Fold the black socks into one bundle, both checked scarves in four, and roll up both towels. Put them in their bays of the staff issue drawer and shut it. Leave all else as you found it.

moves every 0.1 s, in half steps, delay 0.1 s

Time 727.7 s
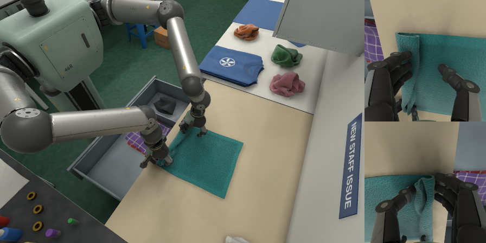C553 R471696343501600503412500547031t500475645i523525647m500524647r477523647e415585309 L506693376487599504587513453049t500534645i523467647m500467647r477467647e485586435

Rt500502500
Rm500498500r500498500
Rt500502499i500499500
R500498500502500504500t500502499i500498500m500498500
R502498499504500507500r500499500
R502496499506500511500
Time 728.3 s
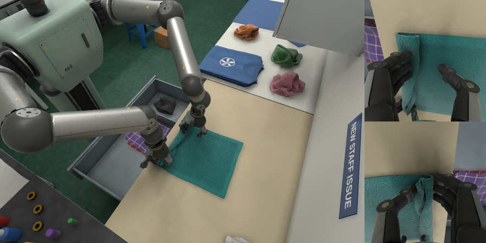C553 R471696343500600503412498547027t500477645i523523647m500521647r477521647e415585309 L506693376487599504587513453049t500534645i523467647m500467647r477467647e485586435

R502496499507500512500t500501500r500499500
R502498499507500512500
R502498499507500512500
R502498499507500512500t500501500m500499500r500499500
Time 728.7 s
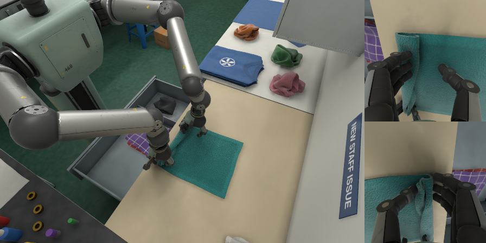C553 R472696342492599508412489547025t500478644i523522646m500520647r477520647e417586312 L506693376487599504587513453049t500534645i523467647m500467647r477467647e485586435

R502498499508500514500i500499500
R504496498508498516500
R505496497510498519500t500501500
R505498497509500520500
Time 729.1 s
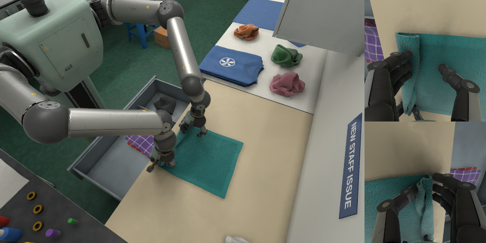C553 R473695342481597514414477545023t500479644i523522646m500520647r477519647e422588317 L506693376487599504587513453049t500534645i523467647m500467647r477467647e485586435

R504498498509500520500m500499500r500499500
R503498496510500519500i500499500
R504498495509500518500
R505496497
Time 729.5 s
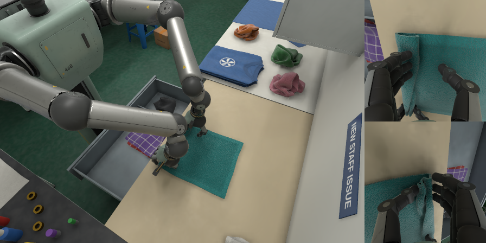C553 R475695341466592521419461543022t500480644i523521646m500519647r477519647e430593330 L506693376487599504587513453049t500534645i523467647m500467647r477467647e485585435

R504496500499500498500t500500501m500499500r500499500
R501498497
R500498496497500495500
R501496497
